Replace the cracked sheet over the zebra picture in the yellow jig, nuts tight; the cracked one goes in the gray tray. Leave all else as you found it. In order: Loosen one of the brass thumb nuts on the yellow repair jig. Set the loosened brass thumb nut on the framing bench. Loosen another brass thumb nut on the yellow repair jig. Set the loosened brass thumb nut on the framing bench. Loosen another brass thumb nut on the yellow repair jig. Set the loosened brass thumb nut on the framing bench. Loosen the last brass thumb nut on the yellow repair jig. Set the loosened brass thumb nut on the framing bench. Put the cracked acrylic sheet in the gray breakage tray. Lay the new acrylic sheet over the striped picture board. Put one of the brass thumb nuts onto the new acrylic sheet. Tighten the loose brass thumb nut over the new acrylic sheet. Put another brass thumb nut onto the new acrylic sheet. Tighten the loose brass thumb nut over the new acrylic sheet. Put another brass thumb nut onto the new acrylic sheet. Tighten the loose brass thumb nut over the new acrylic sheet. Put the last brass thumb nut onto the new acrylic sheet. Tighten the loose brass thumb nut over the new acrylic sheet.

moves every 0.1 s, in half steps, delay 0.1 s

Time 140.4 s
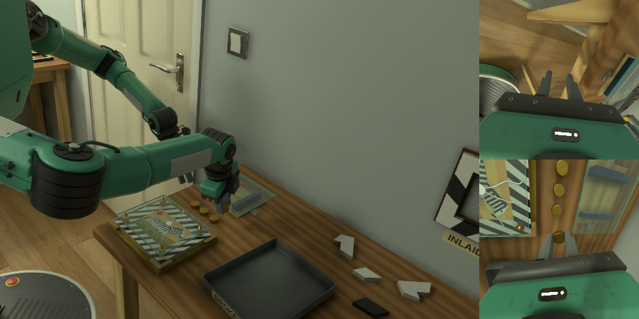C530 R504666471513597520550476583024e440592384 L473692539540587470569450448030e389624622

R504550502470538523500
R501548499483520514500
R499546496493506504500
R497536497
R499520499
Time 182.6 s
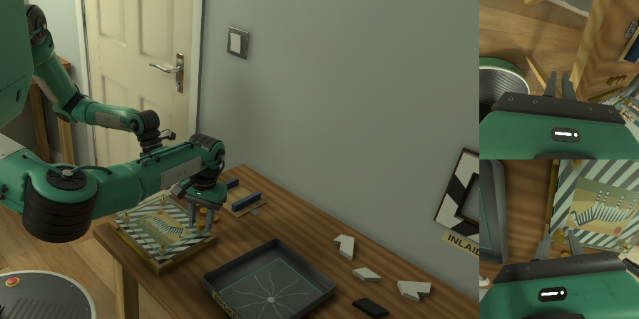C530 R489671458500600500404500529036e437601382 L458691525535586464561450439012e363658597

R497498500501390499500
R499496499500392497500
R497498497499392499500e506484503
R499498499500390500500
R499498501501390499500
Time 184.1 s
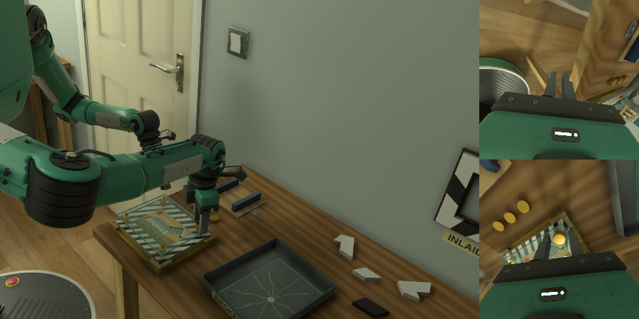C530 R489671458500600500533500406036e439595382 L458691525535586464561450439012e363658597

R496498498500618500500
R496498501500618500500
R496498501501618501500e500510506
R496498501501618501500
R496498501501618501500
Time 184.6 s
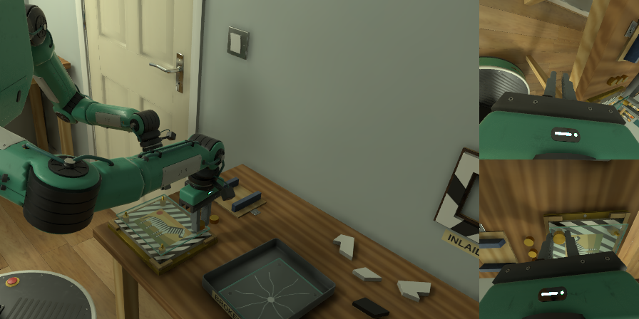C530 R489671458500600500431500428024e438597382 L458691525535586464561450439012e363658597

R496498501501618501500
R497498503501618501500e498514504
R497498503501618501500
R497498503501616501500
R499498501501618501500e497516506
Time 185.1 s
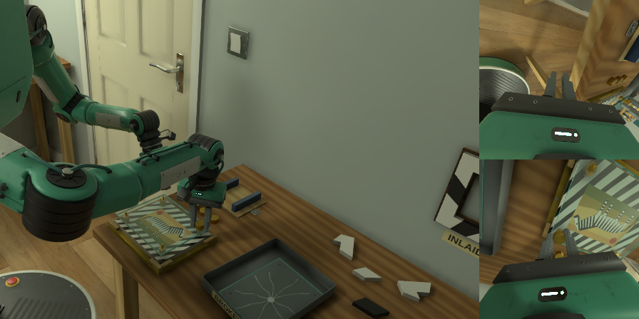C530 R489671458501600499405501531024e437601382 L458691525535586464561450439012e363659597

R499500501503620503500
R500500503501618501500
R500500503501618501500e497516506
R501500501503618500500
R501500501503618500500
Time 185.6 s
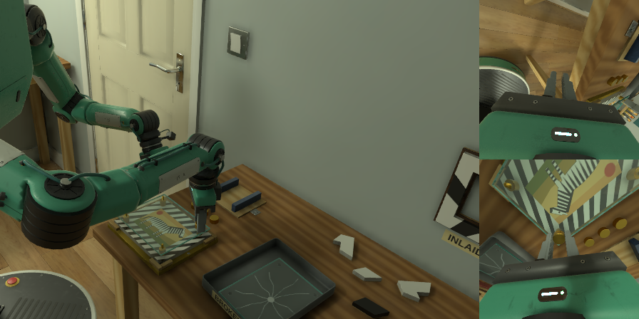C530 R488671458500600499486501599024e436605382 L458691525535586464561450439012e363658597

R501500501503620500500
R501500501503618500500e494520506
R500500500501618499500
R500500500501618499500
R500500500500618500500e493524507
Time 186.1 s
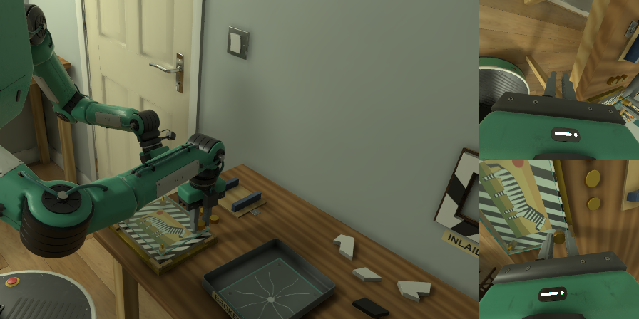C530 R489671458500600499583500555024e434611383 L458691525535586464561450439012e363658597

R500500500501618501500
R500500500503610500500
R499500499500568500500
R499500499500524500500
hold
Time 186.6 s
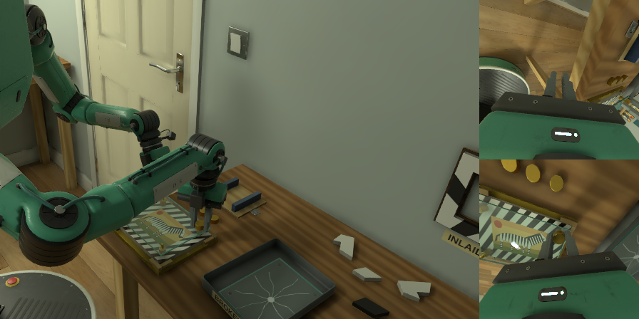C530 R489671458500600500596500473024e432617384 L458691525535586464561450439012e363658597

hold
R499500499500452500512e507484499
R499500499500402500500
R500498500501386499500
R497498500501384499500e510476496
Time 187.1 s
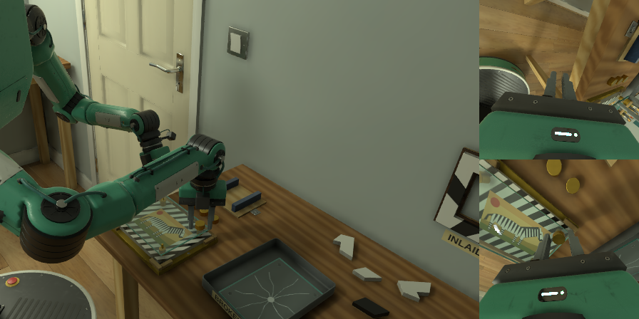C530 R489672458500600500598500519036e433614384 L458691525535586464561450439012e363658597

R497496497500384497500
R499496499499384499500
R497498500500384500500e510476502
R497498500500384500500
R499496499500384497500
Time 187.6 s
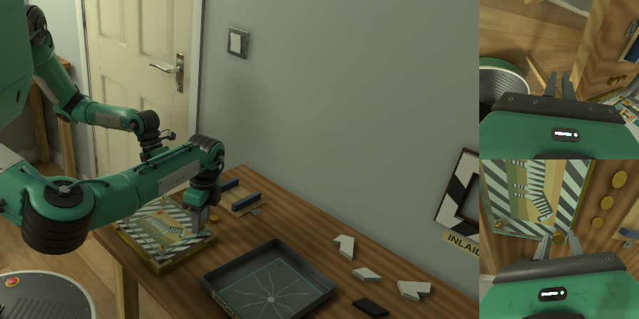C530 R489672458500600500528500596036e435608383 L458691525535586464561450439012e363659597

R497498500500384500500
R497498500500384500500e507478502
R497498500500384500500
R499498499500384497500
R499498499500384497500
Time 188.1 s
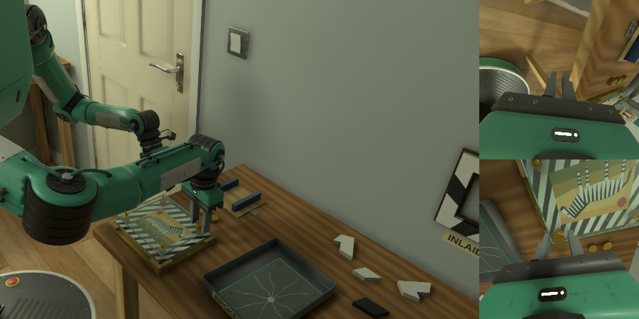C530 R489672459500600500427500568036e436603382 L458691525535586464561450439012e363658597

R497498497499384499500e507484504
R496498498500384500500
R499498499500384500500
R499498499499384499500e504482502
R497498500500384497500
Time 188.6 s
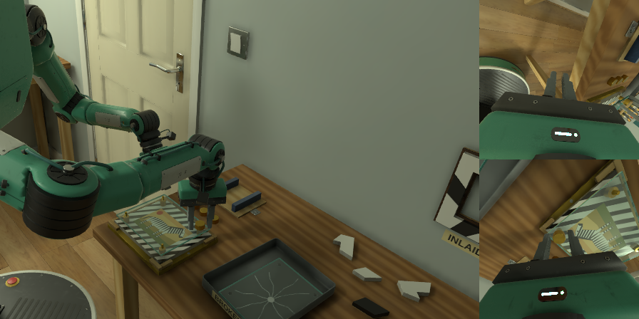C530 R489672458500600500406500465036e437600382 L458691525535586464561450439012e363658597

R499496499501384499500
R499498499500386500500
R499498499499392499500e504486504
R497498500499432499500
R499498499500476500500
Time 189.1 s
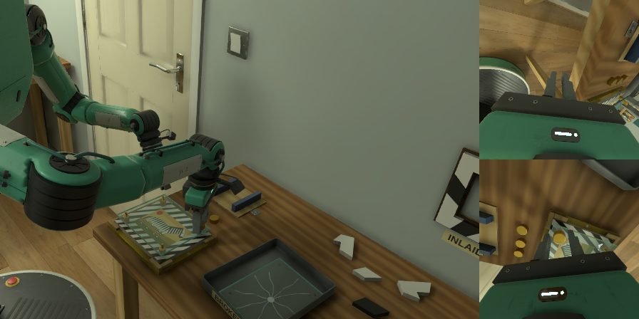C530 R489672458500600499481499402036e438596382 L458691525535586464561450439012e363658597

hold
hold
R497498500501550499464
R496498501500600500500
R496498501501616501500e499512501
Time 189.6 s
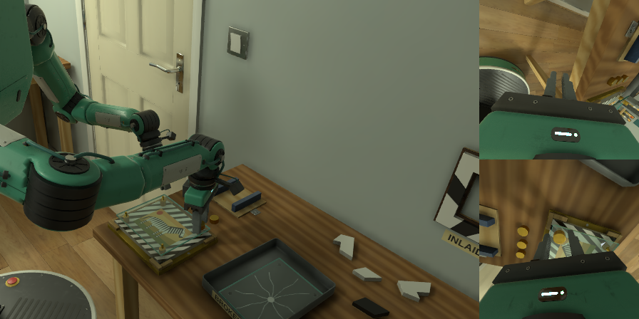C530 R489672458500600500461500408026e438596382 L458691525535586464561450439012e363658597

R497500503501618501500
R499500501501618501500
R499500501501618501500e498512504
R499500501501618501500
R499500501501618501500
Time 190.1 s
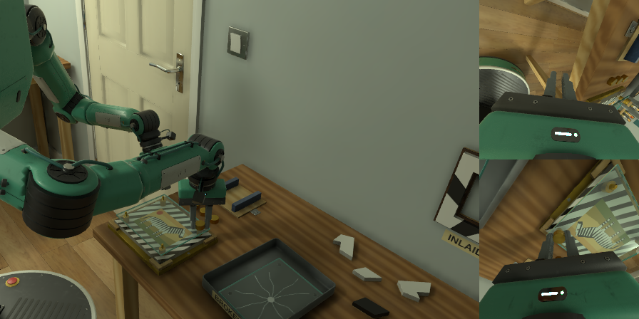C530 R489672458500600500400500495024e437599382 L458691525536586464561450439012e363658597

R499500501501618501500
R499500501501614501500e497516506
R497500503501598501500
R497500503501580501500
R497500503501570501500
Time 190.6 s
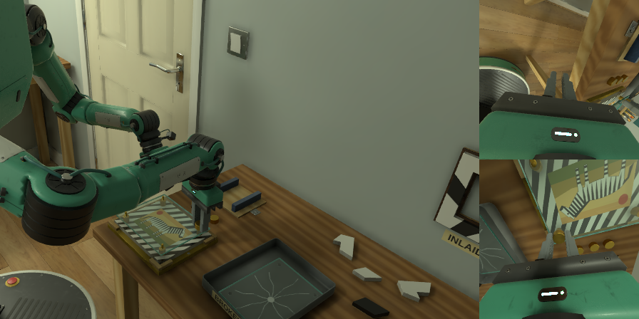C530 R489672458501600499443501582024e436603382 L458691525535586464561450439012e363658597

R497500503501568501500
R497500503503568500500e498512504
R497500503503568500500
R497500503503568500500
R497500503503568500500e497510503
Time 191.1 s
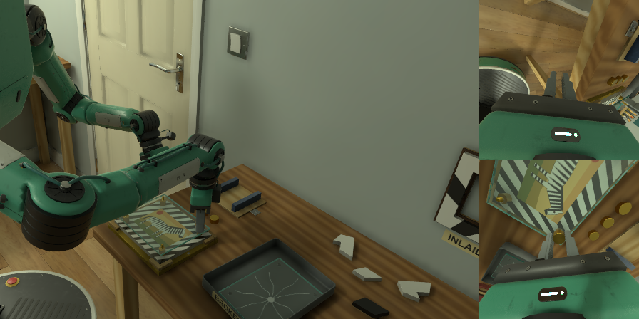C530 R489672458500600499505501600024e435606383 L458691525535586464561450439012e363658597

R497500503503570500500
R499500501503570500500
R499500501503568500500
R497498500500500500500
hold
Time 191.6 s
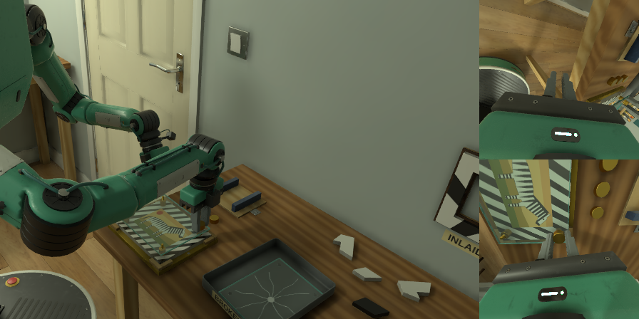C530 R489672458500600499559501581024e434609383 L458691525535586464561450439012e363658597

hold
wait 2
R499498499500502500500
R499498499500526500500
R499498499500554500500e498506504
R499498499500564500500
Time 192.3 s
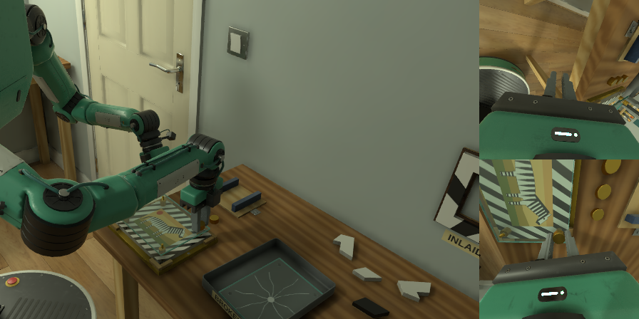C530 R489672458500600499560501580024e434610383 L458691525535586464561450439012e363658597

R499498499500558500500
R499498499500534500500
R499498499500512500500
hold
hold
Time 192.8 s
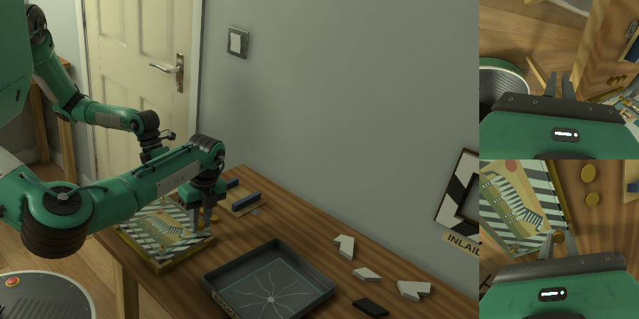C530 R489672458500600499583501556024e434611384 L458691525535586464561450439012e362658597

R497498500500500500514
hold
hold
R499498499
R499488499
R500466500501498499500
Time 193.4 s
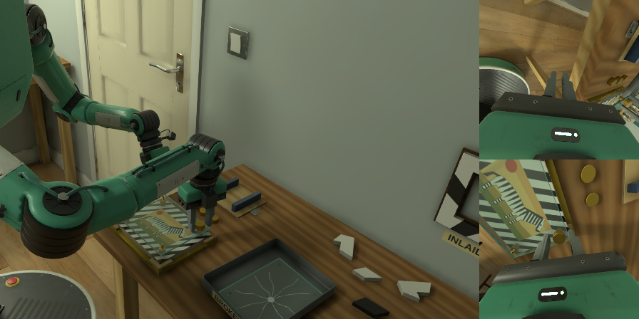C530 R489672458499600499583501556038e434611384 L458691525535586464561450439012e362658597

R500456503500482492500
R503464509500458480500e505476485
R505472517501434472500e501476477
R508470523501416463500e496478473
R508472526497408462500e495478474
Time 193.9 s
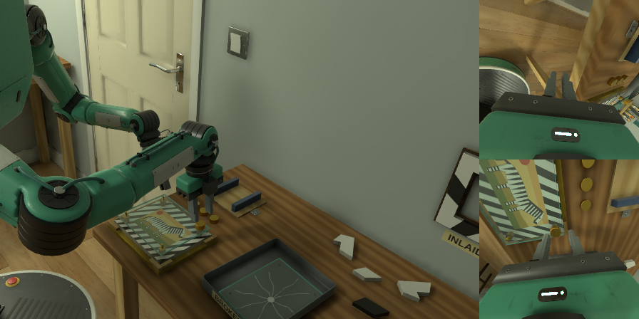C530 R490663460513599501562491578038e434606380 L458691525535586464561450439012e363658597

R506476527488406462500e499476482
R506482530481406463500e503474489
R505486531474406464500e506472494
R503488533468406467500e511468506
R501492533462406472500e515462513
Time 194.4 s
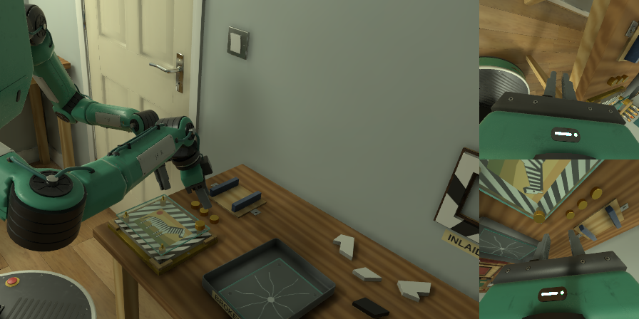C530 R492658468540591513474497597038e435599375 L458691525535586464561450439012e363658597

R499498531458406479500e521456525
R499502531456408486500e522454532
R496506531456408495500e523456542
R494512531455406502500e523460550
R492518530457408510500
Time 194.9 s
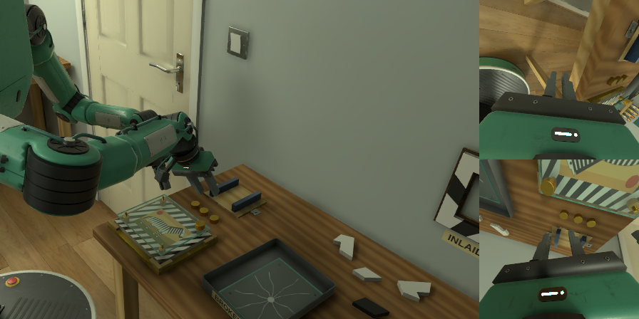C530 R493658477541590516412533534038e440587383 L458691525535586464561450439012e363658597

R491522528460406519500
R488528525464410526500
R488532522471416530500
R490534518478430529500
R493536510485454519500
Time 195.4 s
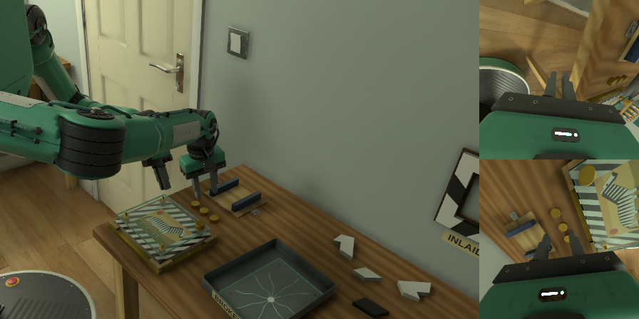C530 R490666485511599506416512446038e445585401 L458691525535586464561450439012e363658597

R494540503493476510500e499526534
R496542498e499522523
R497534497
R499514499
hold
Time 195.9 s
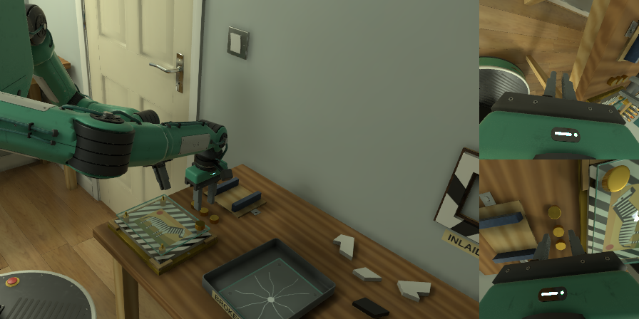C530 R490676486500600500430500429038e445591410 L458691525535586464561450439012e363658597

hold
R499498499
hold
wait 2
R499510499
R499522499499500499500
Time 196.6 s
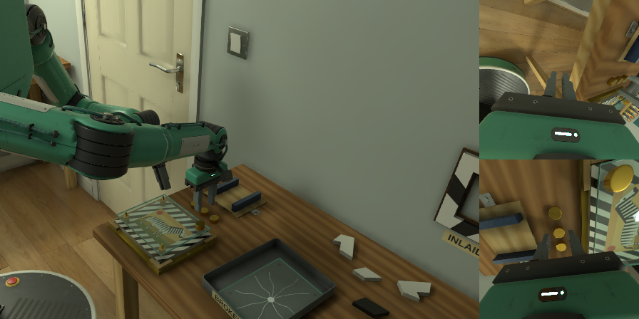C530 R490677486500600500430500429038e445591410 L458691525535586464561450439012e362658597

R499524499
R499520499
R499510499
hold
hold
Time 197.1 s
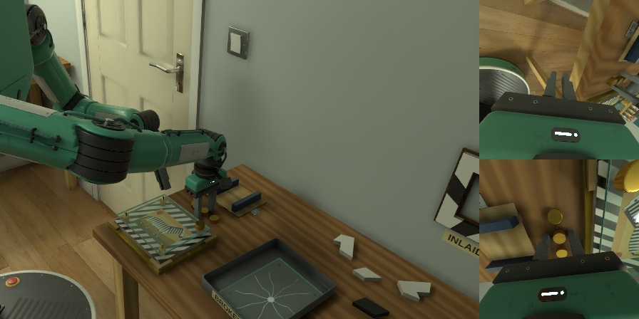C530 R490682487500600499430500429038e445594412 L458691525535586464561450439012e363658597

R496498498500500500462
hold
hold
hold
R499494499
R499472499
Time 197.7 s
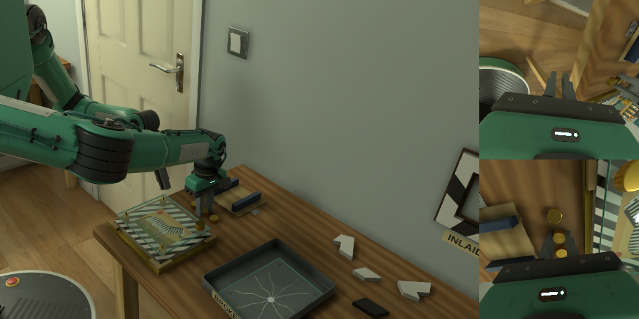C530 R490682487500600499430500429024e445594412 L458691525535586464561450439012e363658597

R497448497501500499500
R493436496503494494500e503462475
R487436493503486486500e504454466
R473440487508468468500e496450432
R457446478512450452500e488446406
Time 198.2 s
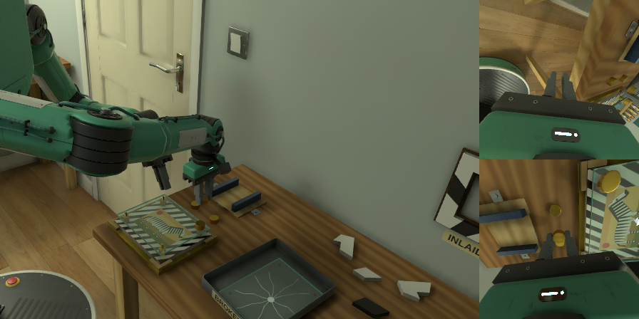C530 R489670486506600501434505425024e445586406 L458691525535586464561450439012e363658597

R440450472504432446500
R429458469493418449500
R422466470480410458500
R419478467467408468500e487438471
R419490467459408483500e490424493
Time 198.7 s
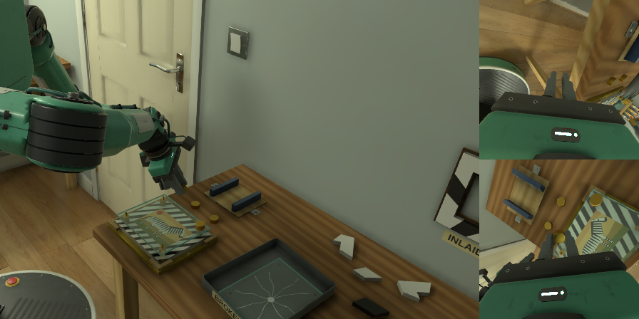C530 R473658479542589518502519402024e441571384 L458691525536586464561450439012e363659597

R417498465455408499500
R417510465453408514500
R422516467454412524500
R430522470461420532500
R440524474469432535500
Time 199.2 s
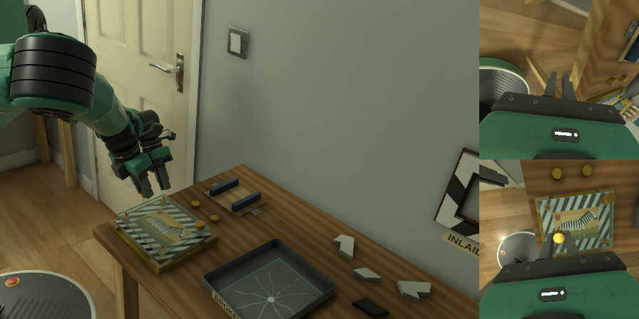C530 R451658469525596513579488439024e439550387 L458691525535586464561450439012e363658597

R458524482480452528500
R473522487488472520500
R487524493494486511500e510530502
R493524498e509534497
R496514498e504522496
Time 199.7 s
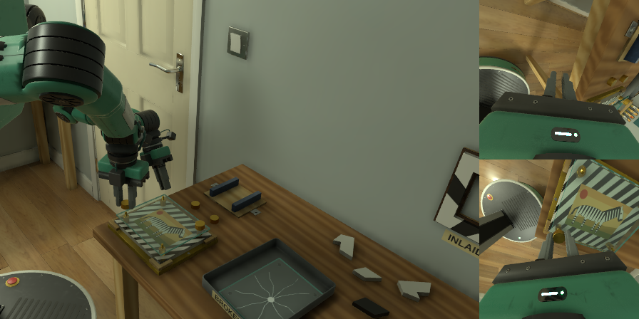C530 R441665465500600501597500477024e440551392 L458691525535586464561450439012e363658597

R499502499499500499500e501510499
Re501506501
R497498500
hold
hold
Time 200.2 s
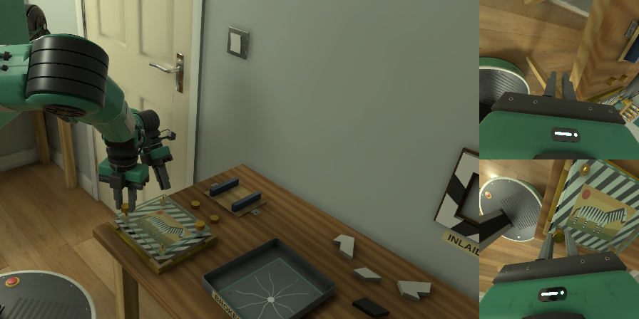C530 R441667465500600500597500477024e441554392 L458691525535586464561450439012e363658597

hold
R499500499
R497502500
R496504498
R496504498
R497506500
R499508499
